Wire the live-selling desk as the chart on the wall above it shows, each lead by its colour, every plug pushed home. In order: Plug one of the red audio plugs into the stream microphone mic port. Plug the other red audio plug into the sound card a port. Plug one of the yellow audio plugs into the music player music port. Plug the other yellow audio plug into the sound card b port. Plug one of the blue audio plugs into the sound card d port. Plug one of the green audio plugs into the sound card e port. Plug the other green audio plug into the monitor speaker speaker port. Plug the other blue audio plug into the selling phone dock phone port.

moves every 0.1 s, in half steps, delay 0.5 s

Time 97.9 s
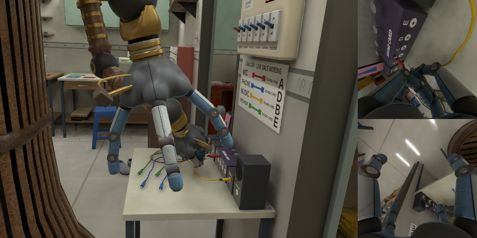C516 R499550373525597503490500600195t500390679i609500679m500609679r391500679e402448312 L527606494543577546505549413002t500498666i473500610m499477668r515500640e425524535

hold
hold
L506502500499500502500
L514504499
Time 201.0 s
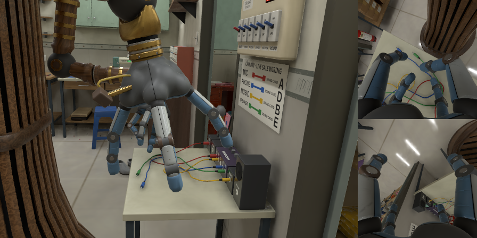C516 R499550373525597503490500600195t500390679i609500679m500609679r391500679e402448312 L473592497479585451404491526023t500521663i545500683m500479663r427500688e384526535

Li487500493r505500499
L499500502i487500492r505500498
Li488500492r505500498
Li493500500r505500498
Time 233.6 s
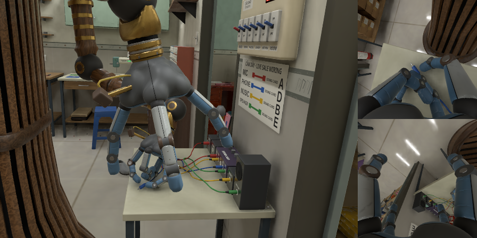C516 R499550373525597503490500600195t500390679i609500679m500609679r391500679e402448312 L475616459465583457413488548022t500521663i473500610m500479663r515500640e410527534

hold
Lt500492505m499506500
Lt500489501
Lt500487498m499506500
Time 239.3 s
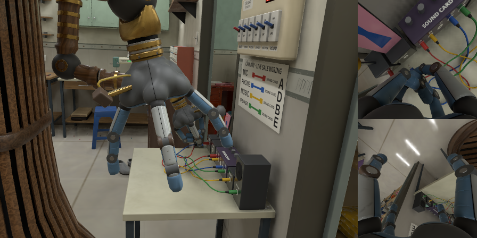C516 R499550373525597503490500600195t500390679i609500679m500609679r391500679e402448312 L527602521548588494513487402002t500498666i473500610m499476666r515500640e391526529

hold
L507496498500502500500
L514496493500506500500
L515496498
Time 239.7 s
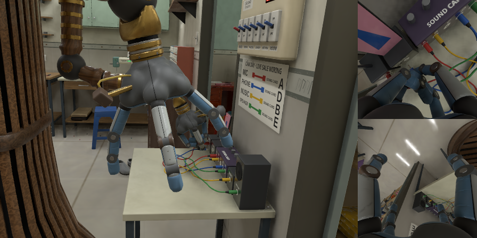C516 R499550373525597503490500600195t500390679i609500679m500609679r391500679e402448312 L530606522548588494513486402002t500498665i473500610m499476666r515500640e394526531

L514498502
L510498504
L507498504
hold
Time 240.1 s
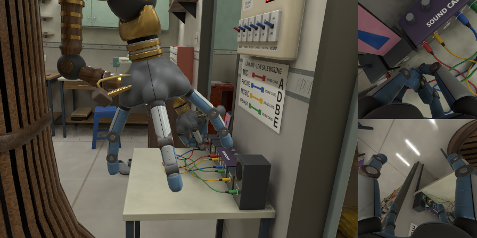C516 R498550373525597503490500600195t500390679i609500679m500609679r391500679e402448312 L531606522548588494513486402002t500499666i473500610m499476666r515500640e395526531

hold
hold
L503498503
L506498502
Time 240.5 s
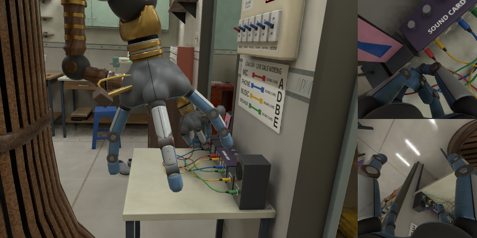C516 R499550373525597503490500600195t500390679i609500679m500609679r391500679e402448312 L534606521548588493511487401002t500498666i473500610m499476666r515500640e398527532

L506498505
L505498507
L505496504
L506494502
L503496500
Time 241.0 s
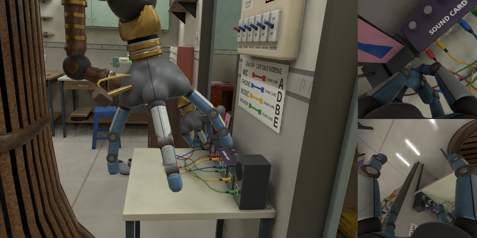C516 R498550373525597503490500600195t500390679i609500679m500609679r391500679e402447312 L535606521547588493511487402002t500498665i473500610m498476666r515500640e399527533

L504498498
hold
L504500498
L504502501498502499500
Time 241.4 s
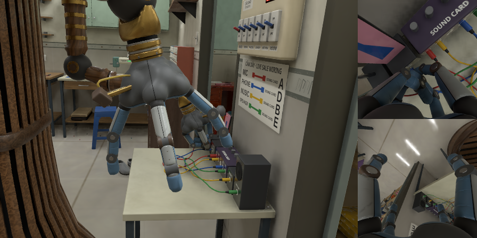C516 R498550373525597503490500600195t500390679i609500679m500609679r391500679e402448312 L536606521547588493511486402002t500498665i473500610m498476666r515500640e400527533

hold
L500498503
hold
L499498502
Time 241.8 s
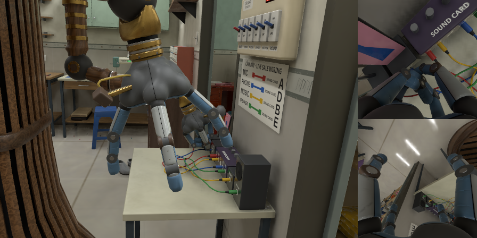C516 R499550373525597503490500600195t500390679i609500679m500609679r391500679e402448312 L536606521547588493511487402002t500498665i473500610m498476666r515500640e400527533

hold
hold
Lt500510502m500494499
Lt500511503m501494499
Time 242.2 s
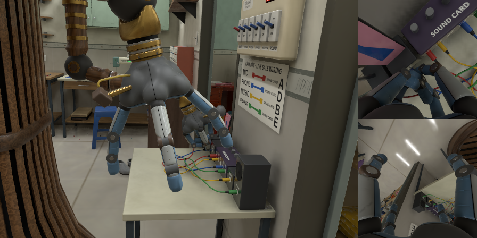C516 R499550373525597503490500600195t500390679i609500679m500609679r391500679e402448312 L536606521548588493511486402002t500498665i473500610m498476666r515500640e400527533

L499498502t500511504m502488506
Lt500510503m502493505
Lt500510503m501503502
Lt500510502m500506501
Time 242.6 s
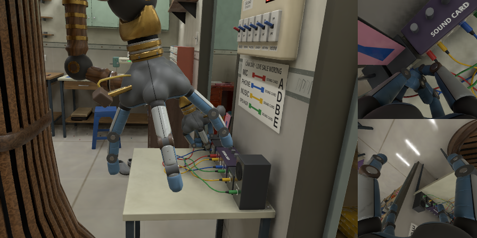C516 R499550373525597503490500600195t500390679i609500679m500609679r391500679e402448312 L536606521548588493511486402002t500497665i473500610m498476666r515500640e400527533

Lt500510502m500506501
Lt500510502m500505501
Lt500510502m500503502
Lt500510501m500501502
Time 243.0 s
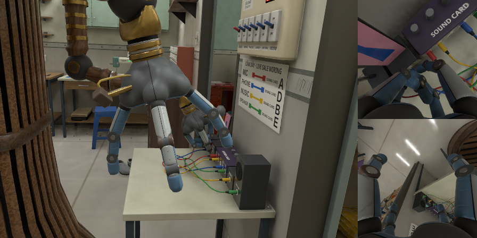C516 R499550373525597503490500600195t500390679i609500679m500609679r391500679e402448312 L536606521548588492510486402025t500512669i473500610m500467670r515500640e400527533

Lt500510501m500502502
Lt500507500m500502502
Lt500503499
L493500502501500493500t500500498m501500502
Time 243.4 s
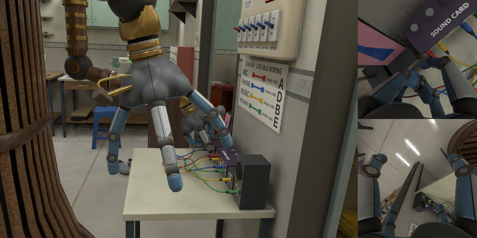C516 R499550373525597503490500600195t500390679i609500679m500609679r391500679e402447312 L536606521548588492510486402030t500523671i473500610m500473671r515500640e400527533

L487502502502498486500t500498498m501497503
L480504504501498477500t500497498m501493504
L476504506502498470500t500497497m500492504
L476504506502496473500m499495502
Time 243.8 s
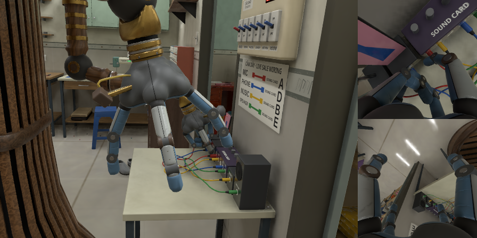C516 R499550373525597503490500600195t500390679i609500679m500609679r391500679e402447312 L536606521548588493510486402042t500536673i473500610m500475674r515500640e400527533

L483502507503496481500t500498498m499499501
L492500503501498490500t500497497
Lm500501500
hold
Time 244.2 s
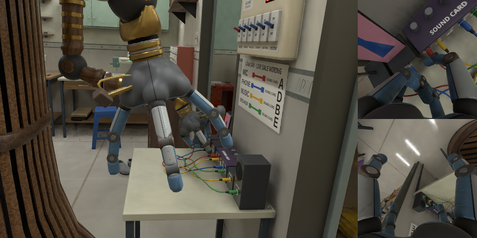C516 R499550373525597503490500600195t500390679i609500679m500609679r391500679e402447312 L535606522556583494510486401043t500534670i473500610m501472677r515500640e393526530

hold
hold
Lt500501501
hold
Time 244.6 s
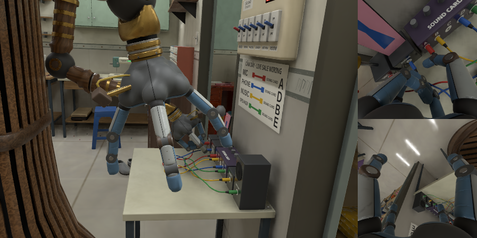C516 R498550373525597503490500600195t500390679i609500679m500609679r391500679e402448312 L532606522567574496510486401044t500531667i473500610m500467679r515500640e384525527

Lt500501501
Lt500501501
Lt500501502
hold
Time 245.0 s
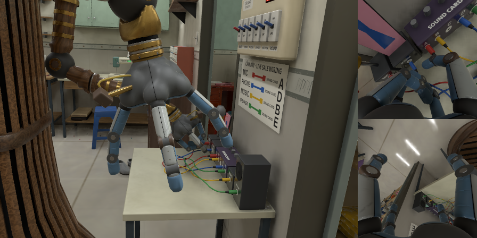C516 R499550373525597503490500600195t500390679i609500679m500609679r391500679e402448312 L532606523567574496510486401042t500529665i473500610m500468679r515500640e384525527

Lt500501502
Lt500501502
Lt500501502
Lt500502502
Lt500502503
Lt500492504m500507501
Lt500494506m500508499
Lt500494505m500514494
Lt500483495m500514493
Lt500478491m500514493
Lt500478489m500513492
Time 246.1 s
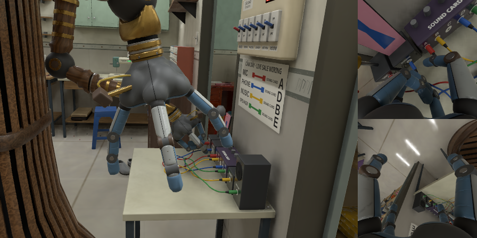C516 R499550373525597503490500600195t500390679i609500679m500609679r391500679e402448312 L532606522567574496510486401046t500534672i473500610m500468679r515500640e384525527

Lt500480489m500513492
Lt500480487m500513492
Lt500480486
Lt500480486m500515491
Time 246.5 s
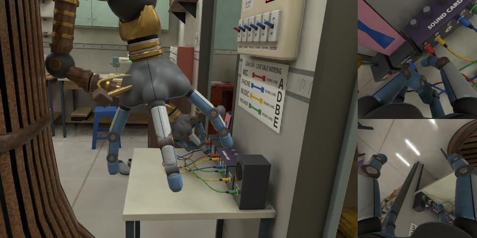C516 R499550373525597503490500600195t500390679i609500679m500609679r391500679e402448312 L532606523567574496510486401015t500517674i473500610m500483675r515500640e384525527

hold
L499500504t500481486
Lt500481485
hold
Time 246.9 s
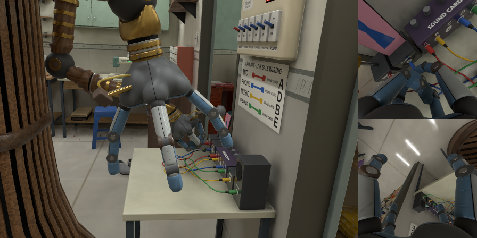C516 R499550373525597503490500600195t500390679i609500679m500609679r391500679e402448312 L532606522567574496510486401001t500503670i473500610m500483674r515500640e384525527

L505498504
L511498502
L517496502
L521496503501500498500
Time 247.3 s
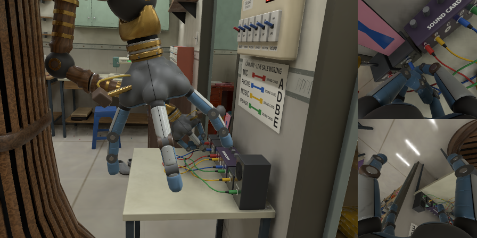C516 R498550373525597503490500600195t500390679i609500679m500609679r391500679e402448312 L531607522567574496510486401000t500500670i473500610m500480676r515500640e384525527

L524496505
L523496507t500491493
L525496508t500488490
L522498508
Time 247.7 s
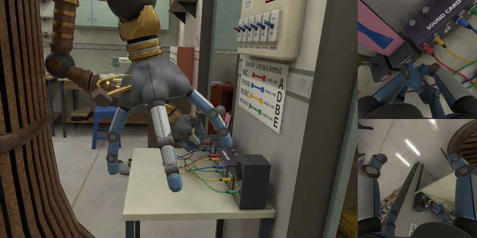C516 R498550373525597503490500600195t500390679i609500679m500609679r391500679e402448312 L532606522567574496510486401000t500498669i473500610m498478676r515500640e385525527

L518500510t500485489
Lt500484487
L513500509t500482486
L505500507
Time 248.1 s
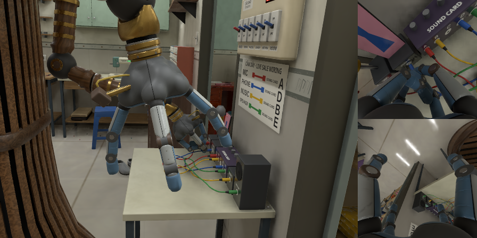C516 R498550373525597503490500600195t500390679i609500679m500609679r391500679e402448312 L533606521567574497510487401000t500498669i473500610m492478676r515500640e387525528

L500502506
L500502506
hold
hold
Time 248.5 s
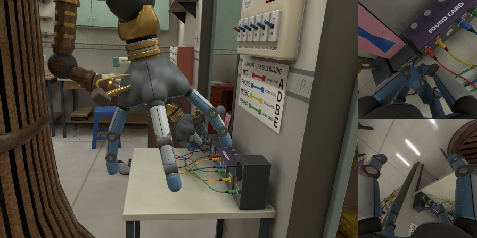C516 R498550373525597503490500600195t500390679i609500679m500609679r391500679e402448312 L534606522567574496510486401000t500498670i473500610m490478675r515500640e387525528

Lt500510507m502498498
Lt500510503m500494500
Lt500511504m503494500
Lt500511503m504493500
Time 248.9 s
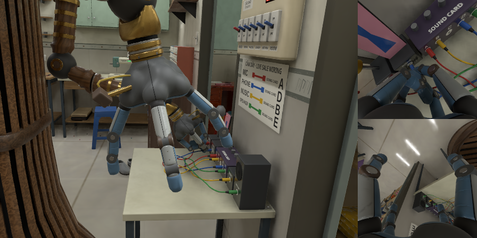C516 R499550373525597503490500600195t500390679i609500679m500609679r391500679e402448312 L534606522567574496509486401000t500497670i473500610m491478676r515500640e386525527

Lt500511503m502496501
Lt500511502m502499502
Lt500511502m503503502
Lt500511501m504504501
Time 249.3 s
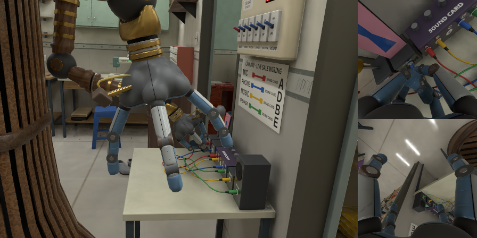C516 R498550373525597503490500600195t500390679i609500679m500609679r391500679e403448312 L534606522568574496510486401006t500502673i473500610m491476675r515500640e386525527

Lt500511501m504502501
Lt500511501
Lt500511500m501500501
Lt500509500
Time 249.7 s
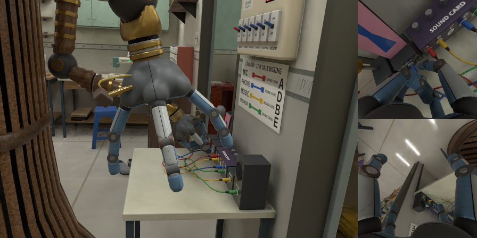C516 R499550373525597503490500600195t500390679i609500679m500609679r391500679e402448312 L534606522568574496510486401027t500516676i473500610m494470676r515500640e386525527

Lt500504498
L493500502t500500498
L487504502m501500500
L487504502
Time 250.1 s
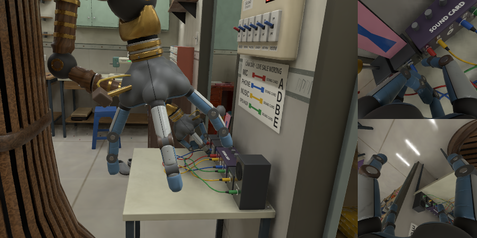C516 R499550373525597503490500600195t500390679i609500679m500609679r391500679e402448312 L534606522568574496510486401040t500532678i473500610m499472678r515500640e386525527

L489502504
hold
L496500502
hold
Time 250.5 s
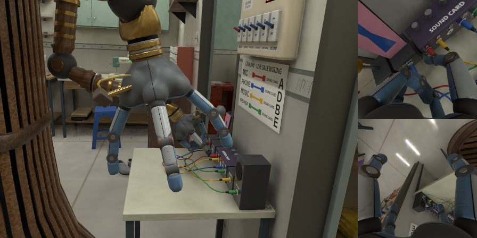C516 R499550373525597503490500600195t500390679i609500679m500609679r391500679e402448312 L533606522568574496510486401046t500538676i473500610m499473679r515500640e386525527

hold
Lt500490501m500507500
Lt500495505m500512495
Lt500494505m500514493
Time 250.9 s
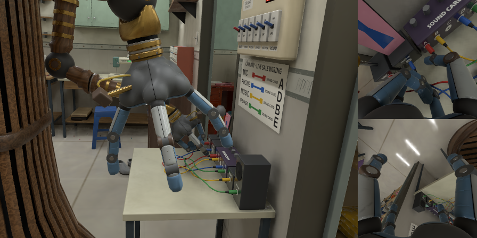C516 R499550373525597503490500600195t500390679i609500679m500609679r391500679e402448312 L531607522568574496510486401045t500537676i473500610m500473679r515500640e384525527

Lt500492502m500514492
Lt500487499m500513492
Lt500484496m499513492
Lt500482493m499513491
Lt500481491m499512491
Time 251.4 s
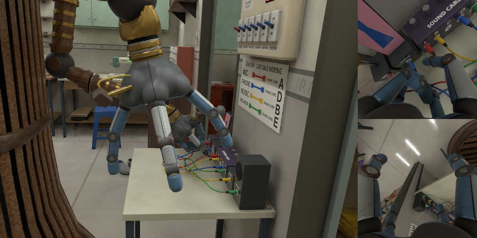C516 R499550373525597503490500600195t500390679i609500679m500609679r391500679e402448312 L531607522568574496510486401033t500531678i473500610m500478678r515500640e384525527

Lt500481489m499512491
Lt500479487
Lm499514491
Lt500483488m499515490
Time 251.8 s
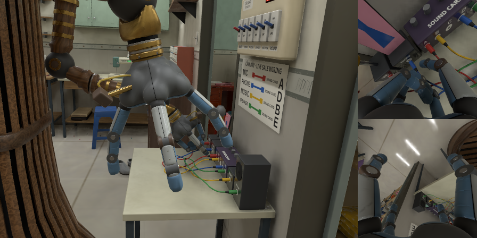C516 R499550373525597503490500600195t500390679i609500679m500609679r391500679e402448312 L531607523568574497510486401006t500515678i473500610m500489671r515500640e384525527

L499496502t500485489m500516489
L503498505
L511498509
L516496509
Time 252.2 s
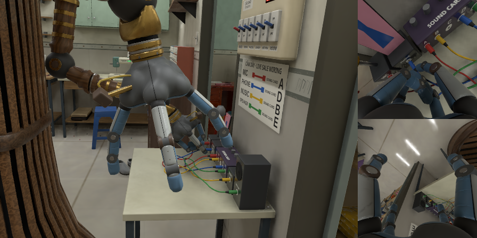C516 R499550373525597503490500600195t500390679i609500679m500609679r391500679e402447312 L532607523567574496510486401000t500506675i473500610m500489671r515500640e384525527

L522494511
L524494513
L524492513
L518490510
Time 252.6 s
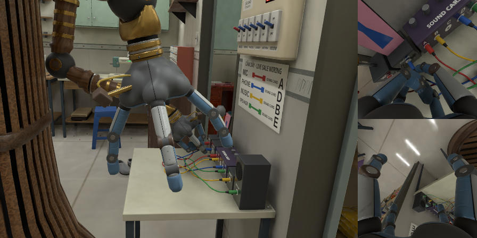C516 R498550373525597503490500600195t500390679i609500679m500609679r391500679e402447312 L532608522567574496509486401000t500503674i473500610m498489671r515499640e385525527

hold
L513488509
hold
hold
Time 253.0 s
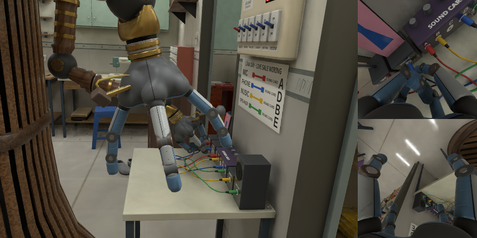C516 R498550373525597503490500600195t500390679i609500679m500609679r391500679e402448312 L533608523567574496509486401000t500501672i473500610m496492669r515499640e387525528

L499500502500500500500
hold
hold
hold
